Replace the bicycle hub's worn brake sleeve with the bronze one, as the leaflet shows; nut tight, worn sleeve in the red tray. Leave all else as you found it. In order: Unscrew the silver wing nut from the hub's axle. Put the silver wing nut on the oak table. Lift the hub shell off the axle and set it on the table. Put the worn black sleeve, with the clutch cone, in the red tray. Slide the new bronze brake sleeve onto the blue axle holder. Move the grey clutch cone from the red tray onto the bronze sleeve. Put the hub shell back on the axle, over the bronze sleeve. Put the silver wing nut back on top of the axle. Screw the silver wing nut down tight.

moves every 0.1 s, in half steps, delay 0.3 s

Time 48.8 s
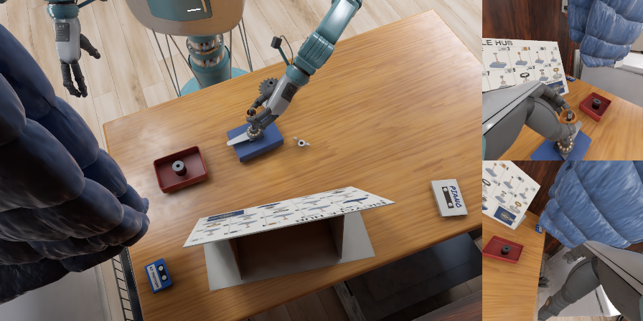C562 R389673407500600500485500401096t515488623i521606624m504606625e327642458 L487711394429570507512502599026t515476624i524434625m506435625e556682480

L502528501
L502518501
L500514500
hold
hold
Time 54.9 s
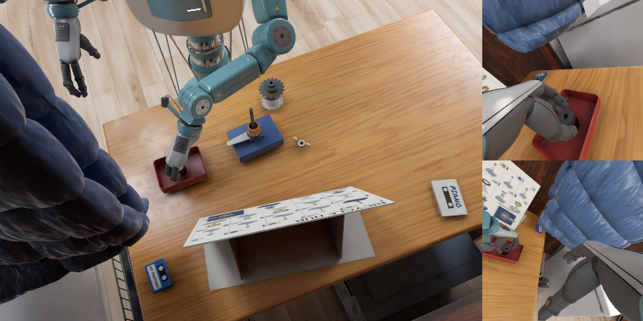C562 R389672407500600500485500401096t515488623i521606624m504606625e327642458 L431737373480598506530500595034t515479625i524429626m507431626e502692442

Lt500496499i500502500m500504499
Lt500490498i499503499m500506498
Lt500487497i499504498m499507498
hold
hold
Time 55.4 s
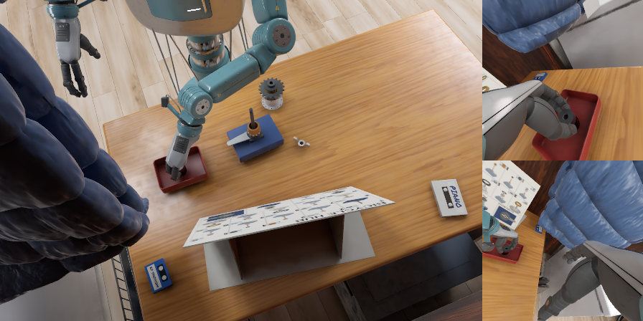C562 R389672407500600500485500401096t515488623i521606624m504606625e327642458 L431737373480598506530500595027t516477625i524435626m507434626e502692442

L500476500
L503452499501500498500t501489498
L514436505e525476485
L530432513500502500500t501488497i499505499m500507497
L553428522500504500500t501486497i499506499m500508497
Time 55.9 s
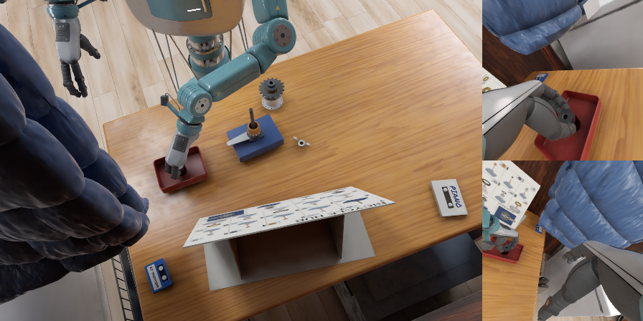C562 R389673407500600500485500401096t515488623i521606624m504606625e327642458 L431733373480598506530500595026t515475625i524435625m506434626e503691442

L571430527500506500500t501485496i499506498
L582434533502506501500
L588440534503506499500
L593446538501506498500
L595452539500506500500
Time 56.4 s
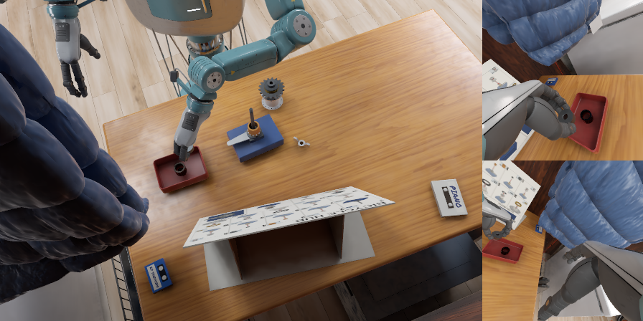C562 R389672407500600500486500401096t515488623i521606624m504606625e327642458 L443715378480598506532501595025t516475625i523435625m506434626e515686441

L597456538502508501500
L597456538503508499500
L594456536503506499500
L587462536502506501500
L565486526
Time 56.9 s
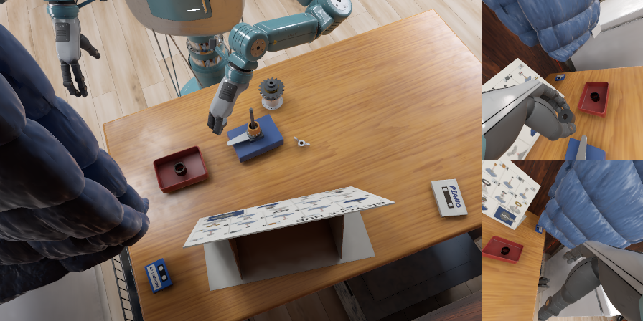C562 R389672407500600500486500401096t515488623i521606624m504606625e327642458 L468702388481598507538501593025t516475625i523435625m506434626e538679450

L540510516501504498500
L518514505501502498500
hold
hold
hold
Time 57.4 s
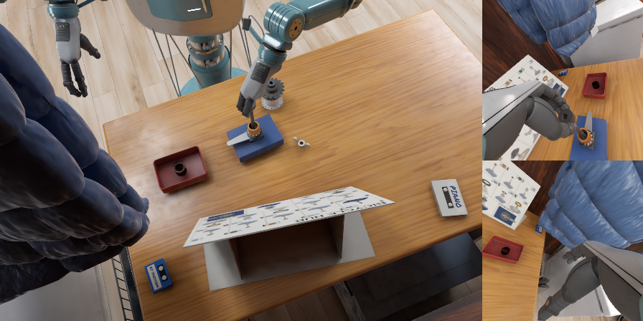C562 R389672407500600500485500401096t515488623i521606624m504606625e327642458 L485698395482598509542500591025t516475624i523435625m506434626e554670462

L501502503
L501506503t500486497
L501508503
L501508503
L501508503
L500510500
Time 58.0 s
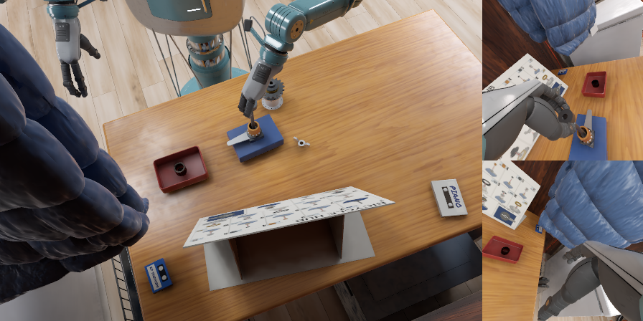C562 R389672407500600500485500401096t515488623i521606624m504606625e327642458 L485699395482598509542500591026t516475625i523435625m506434626e554670463

L500508500
hold
hold
L500500500
hold
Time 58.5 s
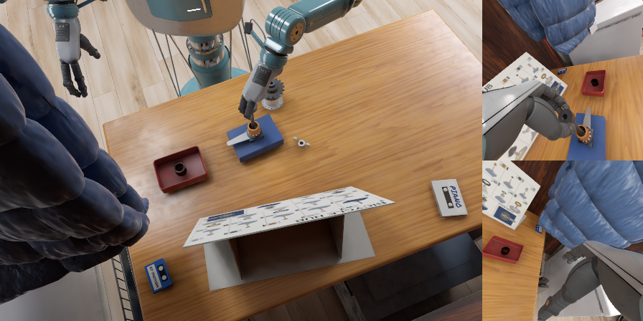C562 R389673407500600500485500401096t515488623i521606624m504606625e327642458 L485701395481598509542500591026t515475625i523435625m506434626e554671464

L500504500
L500520500
L500542500
L502554501
L502556501
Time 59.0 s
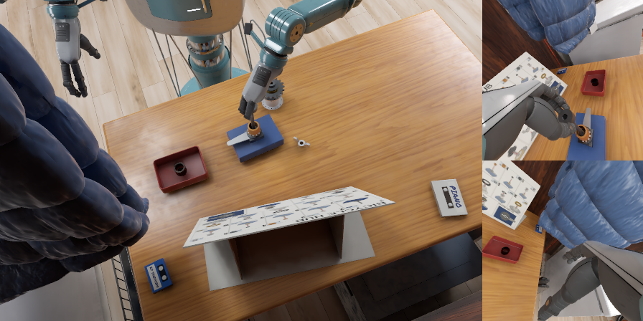C562 R389672407500600500485500401096t515488623i521606624m504606625e327642458 L485702395482598509542500591026t515475625i523435625m506434626e554671464

L500556500
L500554500
L501540498
L500524500
L502516501
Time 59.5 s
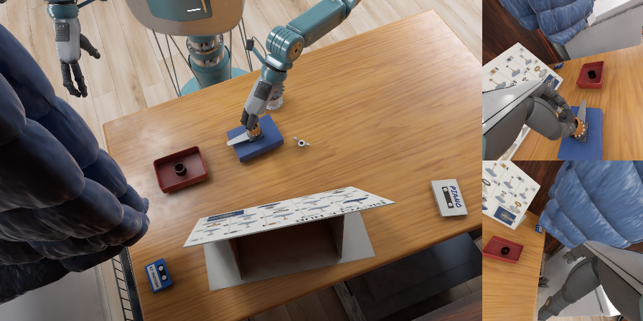C562 R389672407500600500485500401096t515488623i521606624m504606625e327642458 L485716396482598509542499591026t515475625i523435625m506434626e554675466

L502512501e502496501
hold
L500502500
Lt499486496
hold
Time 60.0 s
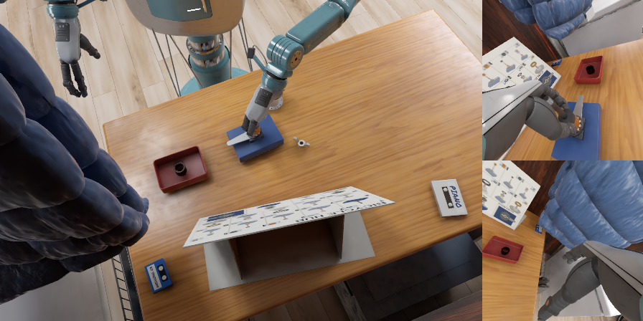C562 R389672407500600500485500401096t515488623i521606624m504606625e327642458 L485722396482598509542500591026t515475625i523435625m506434626e553677468

hold
Le498508503
Le493522507
Le485534511
Le479540512
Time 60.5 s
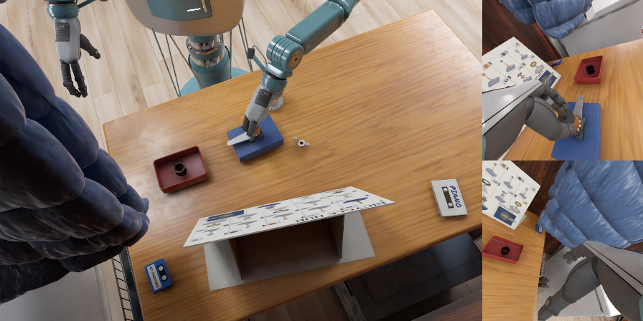C562 R389673407500600500485500401096t515488623i521606624m504606625e327642458 L485722396482598509542500591026t515475624i523435625m506434626e553677467

Lt500489498i500505499m500507498e478538511
L500502500500498500500t500496499i500502499m500503499
Lt500501500i500499500m500499500
L502500501500498500500t500501500
Lt500501500i500498500m500498500
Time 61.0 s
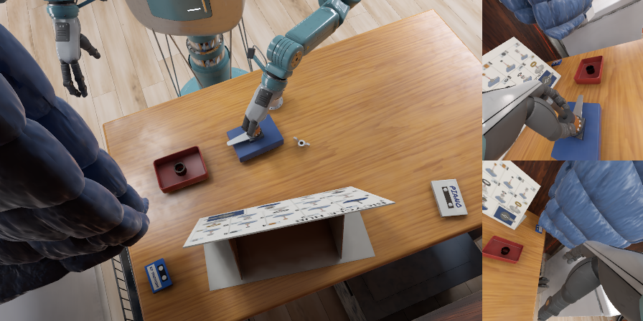C562 R389672407500600500485500401096t515488623i521606624m504606625e327642458 L485722396481598509541500591026t515475624i524435625m506434626e549685470

Lt500502500i500498500m500498500
L501498498t500505500i500494500m500494500
L513480492t500510500i500489500m500489499
L529458486502502501500t500514500i500485500m500485499
L540450491503500507500t500516500i500483500m500484499
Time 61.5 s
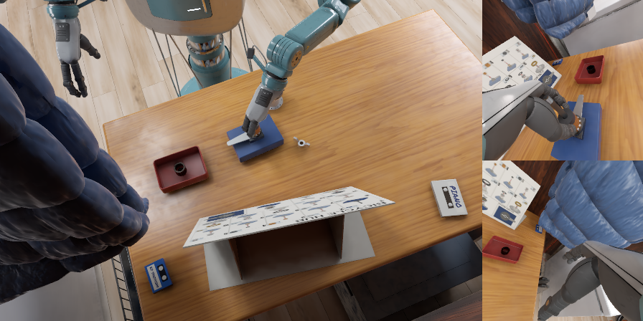C562 R389673407500600500485500401096t515488623i521606624m504606625e327642458 L485722396481598508540500592032t515478624i524432625m506431626e549686470

L542458502504498512500t500513500i500486500m500487500
L542476520507496522500t500507500e531478539
L539496535510494531500
L538504541512492535500
L536506542512492535500
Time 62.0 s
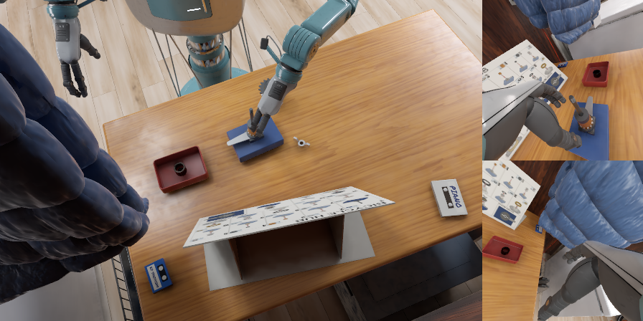C562 R389672407500600500486500401096t515488623i521606624m504606625e327642458 L494713395475596510540501592073t515497625i524410625m506409625e553680471

L536506542512492535500
L535506544512492535500
L535508544511490537500
L537516545512490535500
L537532545512492535500
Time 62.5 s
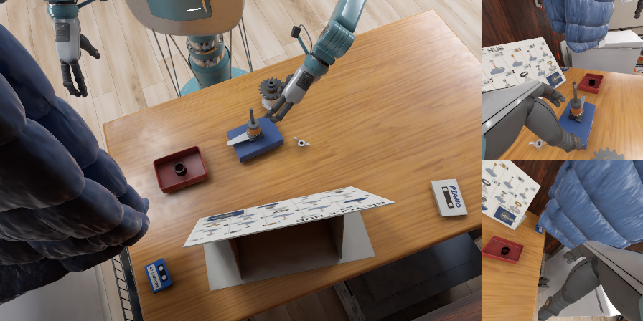C562 R389673407500600500486500401096t515488623i521606624m504606625e327642458 L503713406445582517532503595076t515499625i524408625m506408625e560677487

L535548544512494535500
L534568543512492535500
L534582543510492534500
L530588541510494531500e452554510
L523580533509494526500e458546498
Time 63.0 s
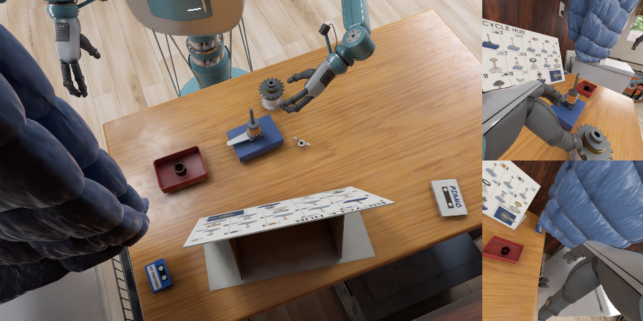C562 R389672407500600500485500401096t515488623i521606624m504606625e327642458 L511720418420558518524502597076t515499625i524408625m506408625e555687502

L512550521507496515500
L504518508504500505500
hold
hold
L475502505t501499500i500503500m500502500
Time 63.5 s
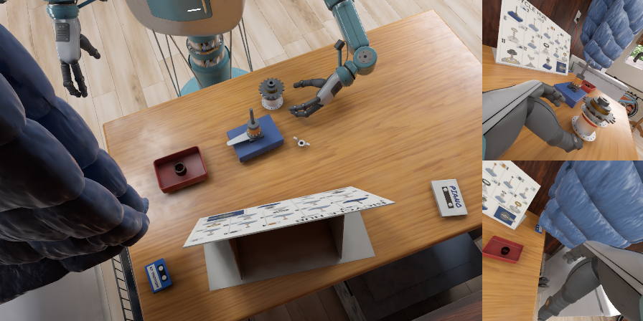C562 R389673407500600500485500401096t515488623i521606624m504606625e327642458 L517737426408537517518500598076t515499625i524408625m506408625e545699505

L452504510499500497500t501496500i500506500m500505500
L439504514
L440504512t500496500i500506500m500505500
L450502509t500496500i500506500m500505500
L462500505t500496500i500505500m500505500
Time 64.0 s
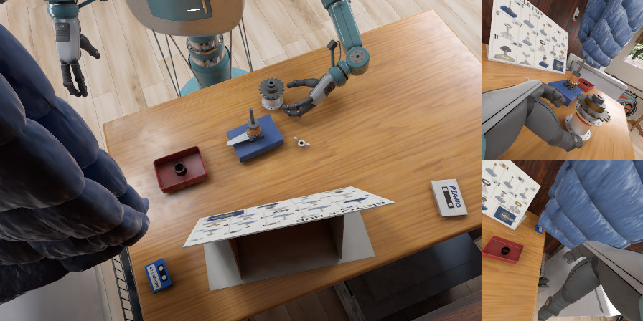C562 R389672407500600500485500401096t515488623i521606624m504606625e327642458 L510738427409538517519500598070t515496625i524412625m506411625e543700507

L481500504t500496500i500505500m500505500
L494500501t500496500i500505500m500505500
Lt500496500i500505500m500505500
Lt500496500i500505500m500505500
Lt500496500i500505500m500505500
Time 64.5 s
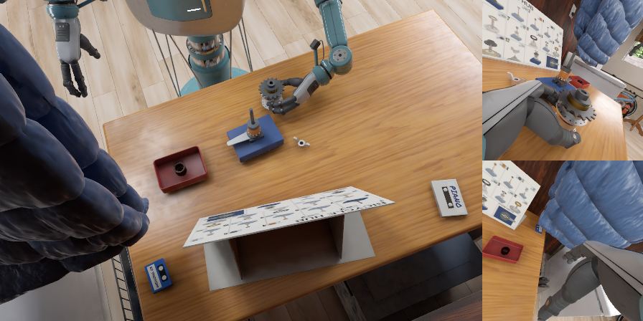C562 R389672407500600500485500401096t515488623i521606624m504606625e327642458 L500738429409538517518500598056t515491625i524420625m506418625e540702512

Lt500496500i500505500m500505500
Lt500496500i500499500m500505500
Lt500495500i500499500m500505500
Lt500495500m500500499
Lt500493499i500504499m500504498
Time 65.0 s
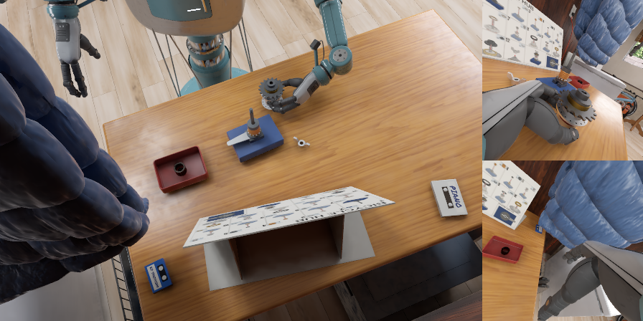C562 R389673407500600500485500401096t515488623i521606624m504606625e327642458 L501738429409538517518500598044t515485625i524426625m506426626e540702512

Lt501477495i499512498m500513496
Lt503463488i498520495m499520493
Lt504460485i498521495m499522492
L500490500t504459484i498522494m499523491
L500472500t504459484
L499450497
L499436497t508458484i497520494
L501422496499502502500
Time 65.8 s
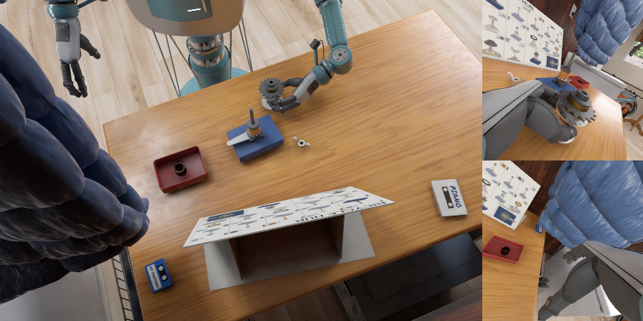C562 R389673407500600500485500401096t515488623i521606624m504606625e327642458 L500737429409538517518499598038t513481624i524429625m506428625e540702512

L497412493e532470500
L495408489500502500500e535466495
L493406485500504500500e534468487
L490410476499506502500t510458483e532472468
L486416461499508502500
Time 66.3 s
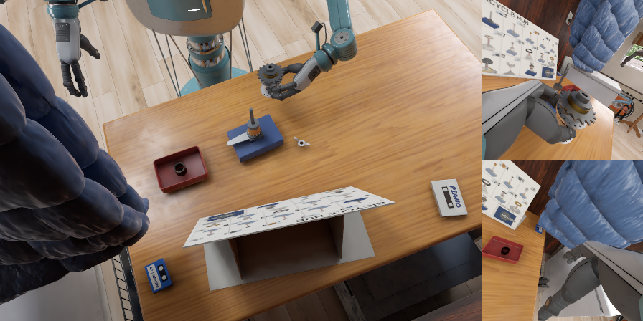C562 R389673407500600500485500401096t515488623i521606624m504606625e327642458 L500718428409538518519500598037t512481624i524429625m507428625e546696514

L478430444500512500500
L473446430500514500500
L470460421502516501500
L467470414500518500500
L468478417500516500500
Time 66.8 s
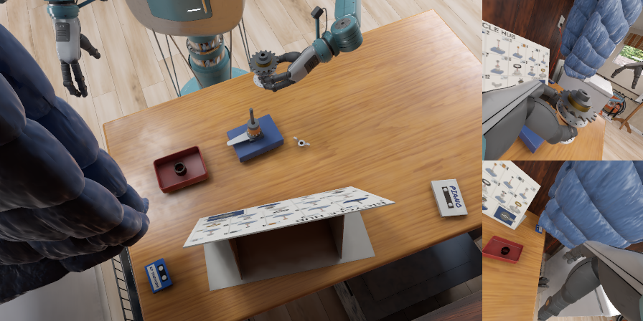C562 R389672407500600500485500401096t515488623i521606624m504606625e327642458 L496698418411538525527500596037t515481624i523429625m506429625e555688503

L471482426499514502500
L477494445499510502500
L485510465498506499500
L493518483
hold
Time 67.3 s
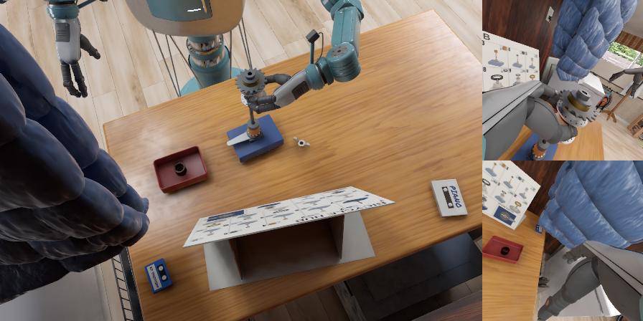C562 R389673407500600500485500401096t515488623i521606624m504606625e327642458 L488692398416537539542500591037t516481624i523429625m506429625e550686473

L500500500500500500500
hold
hold
L502510501501500503500
L503526499502500504500
L502538501
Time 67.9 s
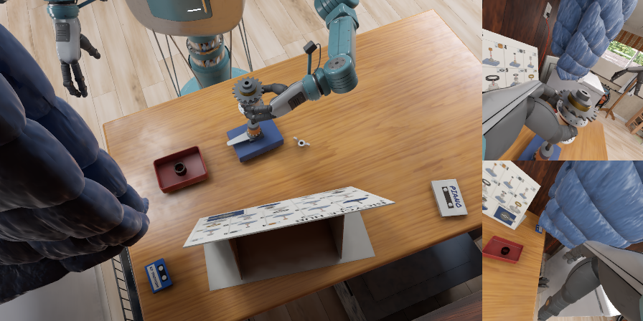C562 R389672407500600500485500401096t515488623i521606624m504606625e327642458 L487694395417538541544500590037t516481624i523429625m506429625e546687467

L500542500
L500540500
L500534500
L500524500
L500514500
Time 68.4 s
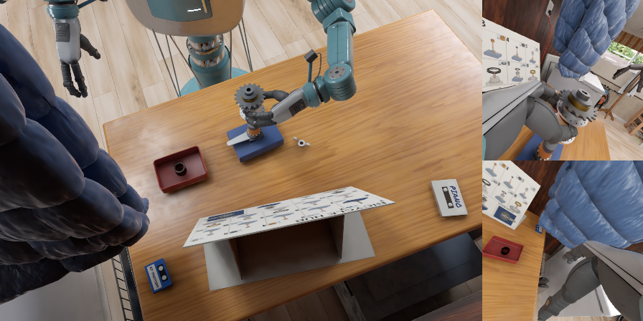C562 R389673407500600500485500401096t515488623i521606624m504606625e327642458 L487702395416536541544500590037t516481624i523429625m506429625e544690468

L500510500
L501512503t505458484m499521492
hold
L500500500
hold
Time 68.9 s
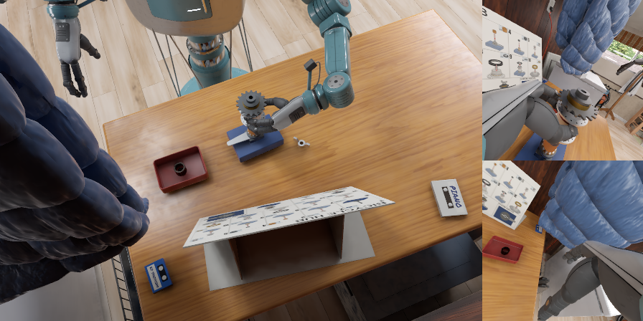C562 R389672407500600500485500401096t515488623i521606624m504606625e327642458 L487708395416536541544500590037t517481624i523429625m506429625e542692468

hold
hold
hold
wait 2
L500494500
hold
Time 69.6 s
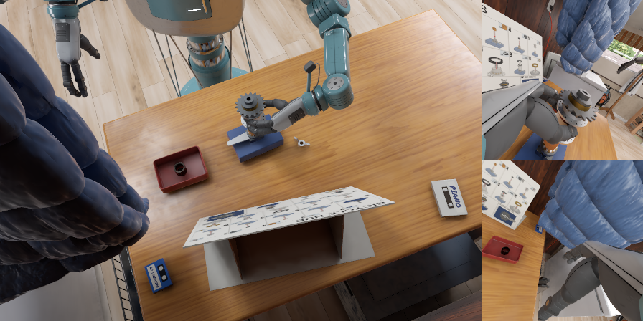C562 R389673407500600500485500401096t515488623i521606624m504606625e327642458 L487710395416536541544500590037t515481624i523429625m506429625e541693468

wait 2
L502500501
L500504500
L500508500
L500510500
L500510500
L500508500
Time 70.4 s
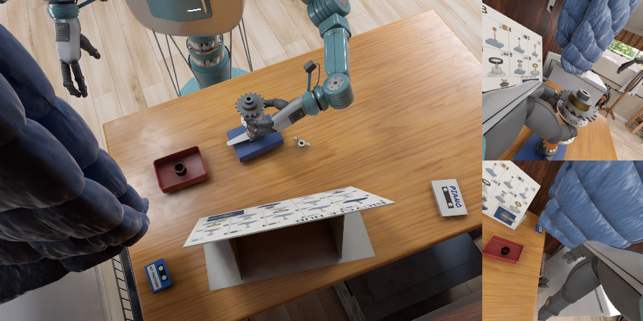C562 R389673407500600500485500401096t515488623i521606624m504606625e327642458 L487710395416536541544500590037t515481624i523429625m506429625e541693468

L500508500
L500508500
L500508500
L500508500
L500510500
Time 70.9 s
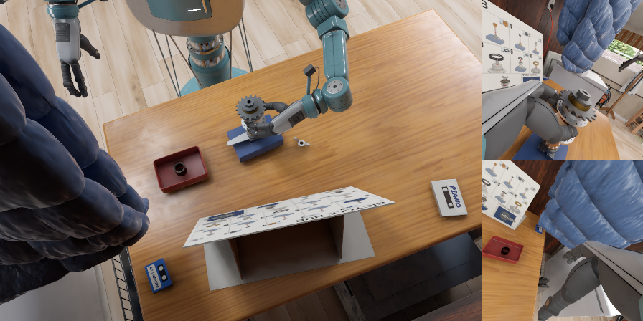C562 R389673407500600500485500401096t515488623i521606624m504606625e327642458 L487713395416536541544500590037t515481624i523429625m506429625e540694468

L500510500
L500508500
L500508500
L500508500
L500508500
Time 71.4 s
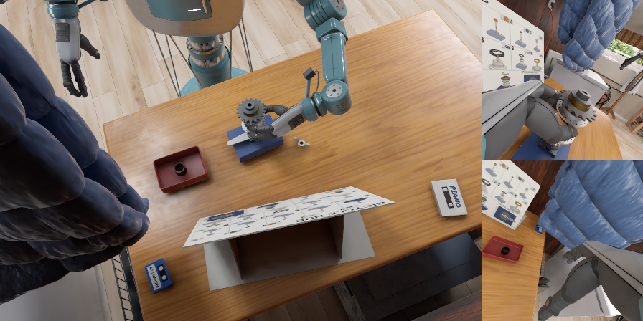C562 R389673407500600500485500401096t515488623i521606624m504606625e327642458 L487716395416536541544500590037t515481624i523429625m506429625e539695467

L500510500
L500510500
L500508500
L502508501
L502508501
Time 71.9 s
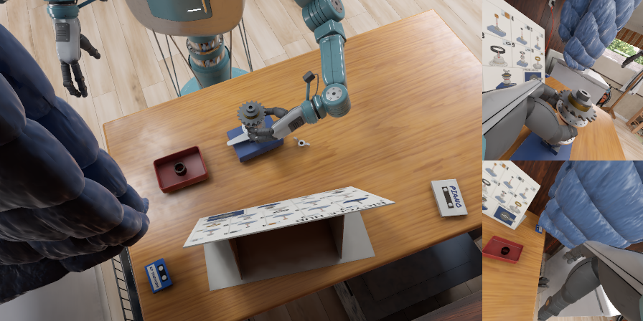C562 R389673407500600500485500401096t515488623i521606624m504606625e327642458 L487719395416536541544500590037t515481624i523429625m506429625e538696467

L500508500
L500508500
L500508500
L500506500
hold
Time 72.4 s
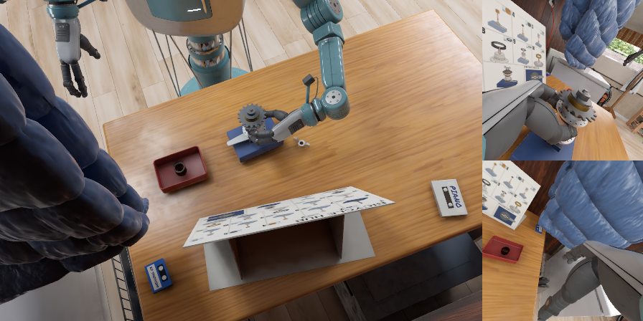C562 R389673407500600500485500401096t515488623i521606624m504606625e327642458 L487722395416536541544500590037t515481624i523429625m506429625e537696467

hold
L500498500
hold
hold
hold
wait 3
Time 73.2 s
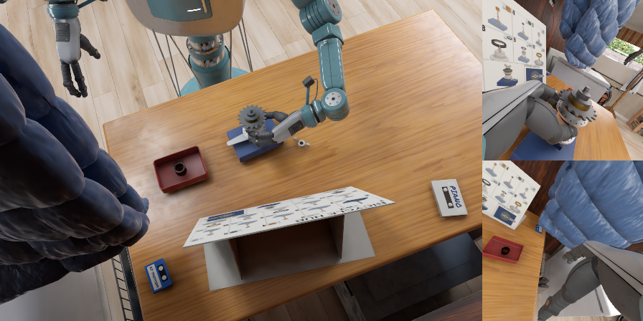C562 R389673407500600500485500401096t515488623i521606624m504606625e327642458 L487724395416536541544500590037t516481624i524429625m506429625e536697466

hold
Lt505459485i498519494m499520492
L500502500500498500500t502479495i499509498m499510497
L500504500t500501500i500500501m500501500
L500504500502498501500i500499500m500499500
Lt500501500i500499500m500498500
Lt500501500i500498500m500498500
L504502501t500502500i500497500m500497500
L524500490t500503500i500495500m500496500
L546500479498502499500t500501500i500497500m500497500
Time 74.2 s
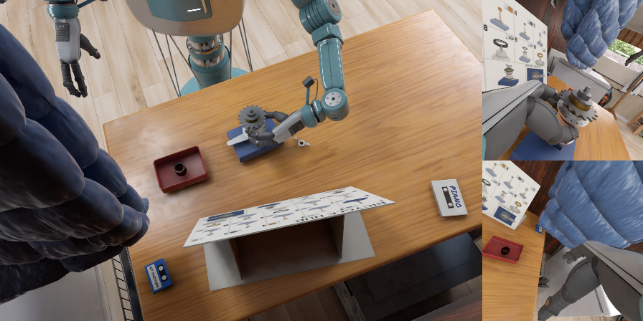C562 R389673407500600500485500401096t515488623i521606624m504606625e327642458 L487724395415535540543500590042t516484624i524427626m506427626e536697467

L558500472496502495500t500499500
L557500474495502489500t500498500
L544500482489504480500
L532500493484504474500
L526500498482504470500t499499500
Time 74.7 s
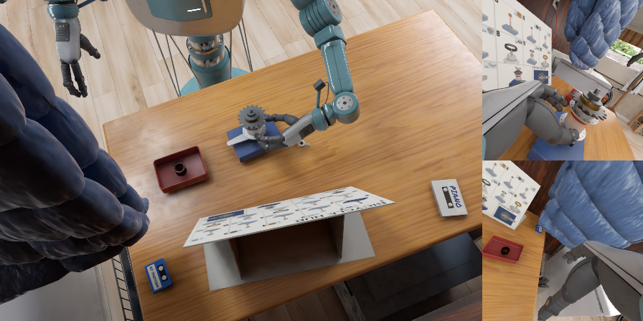C562 R389673407500600500485500401096t515488623i521606624m504606625e327642458 L495724391416537540543500590049t516486624i524422626m506422626e536694461

L523502499483504469500
L522502496483504469500
L524502497481504467500
L523500499480504469500
L523500499482504470500
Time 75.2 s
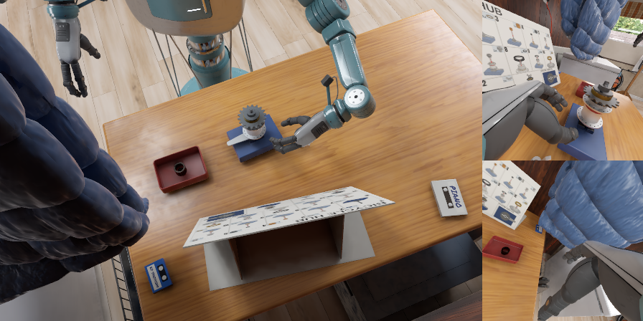C562 R389672407500600500486500401096t515488623i521606624m504606625e327642458 L504725389429560537547501588047t515484624i524422626m506422626e540689461

L523502499482504470500
L523504499482504470500
L522504500483504469500
L522502500483504469500e526478518
L520504499482504470500
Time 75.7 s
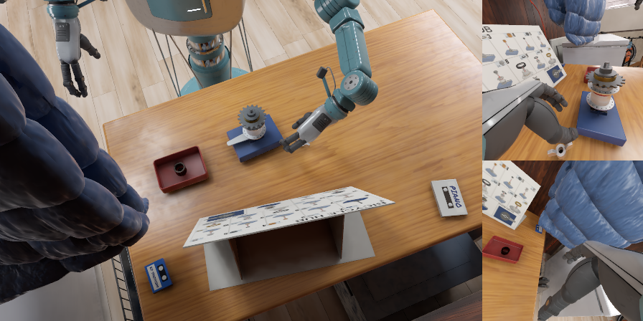C562 R389673407500600500485500401096t515488623i521606624m504606625e327642458 L511727388451583527551502586047t515484624i524422626m506422626e547685465

L523504499482504470500
L523506499483504469500
L522504500482504470500
L519504501482504473500
L516504499486504478500
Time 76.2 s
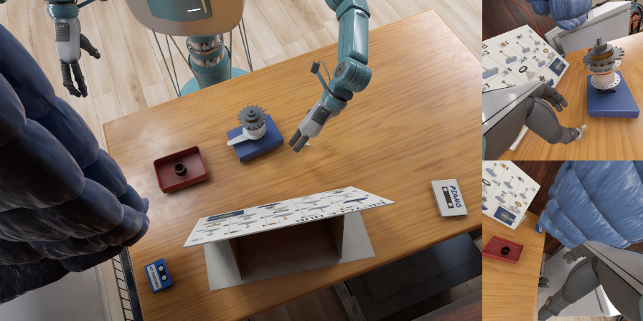C562 R389672407500600500485500401096t515488623i521606624m504606625e327642458 L518729387477596513554502584047t515484624i524422626m506422626e553681470

L508502498493502485500
L503502499
hold
hold
hold
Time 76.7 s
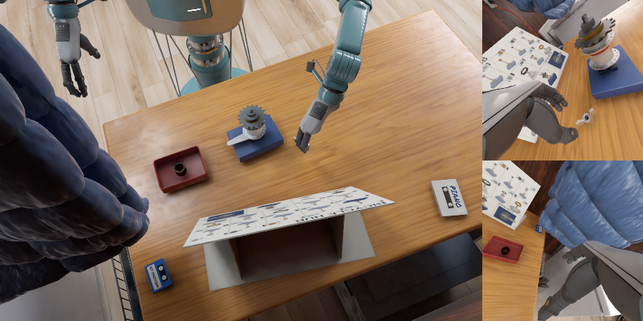C562 R389672407500600500485500401096t515488623i521606624m504606625e327642458 L523730386499600501557500582047t515484624i524422626m506422626e556678474

hold
hold
L500502500
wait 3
L493518507498498499500t500495500i500506500m500506500
L484538513498496499500
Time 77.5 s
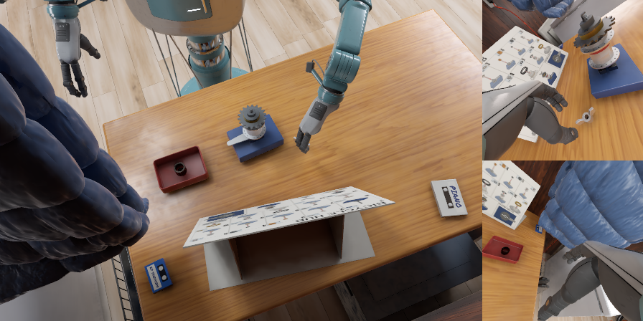C562 R389672407500600500485500401096t515488623i521606624m504606625e327642458 L524730386500600501557500582047t515484624i524422626m506422626e556678474

L480546515498496499500t500495500i500506500m500506500
L481544514500496500500t500496500i500506500m500506500
L486538510t500496500i500506500m500506500
L491530506t500496500i500506500m500506500
L496516502t500496500i500506500m500506500
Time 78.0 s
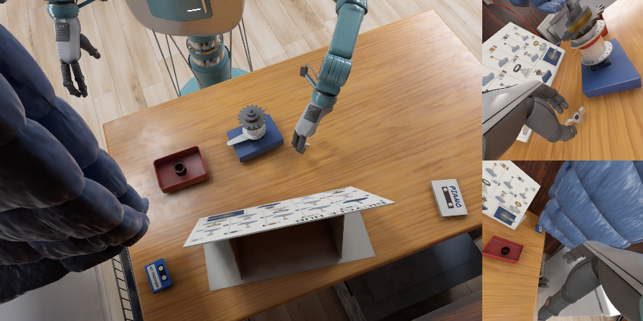C562 R389672407500600500485500401096t515488623i521606624m504606625e327642458 L520738389500600500555500584035t515479624i524429626m506429626e555680476

Lt500495500i500506500m500506500
Lt500495500i500506500m500506500
L500500500t500495500i500507500m500506500
Lt500498500m500506500
Lt500497499i500503499m500502499
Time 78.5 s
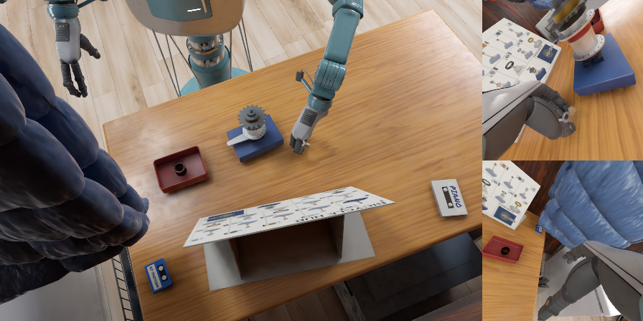C562 R389672407500600500485500401096t515488623i521606624m504606625e327642458 L519743390500600500554500584019t515473625i524439626m506439626e554683477

Lt501492498i499503498m500502498
L500502500t501487496i499504497m500503497
Li499505498
Li499506498m500505498
Li498507498
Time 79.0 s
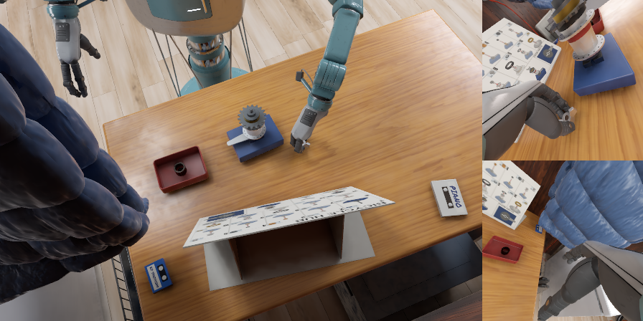C562 R389673407500600500485500401096t515488623i521606624m504606625e327642458 L519743390500600500554500584014t515471624i524442626m506442626e554683477

L500484500t501490498
L500456500
L497428501
L492408502500504500500
L489396502500510500500
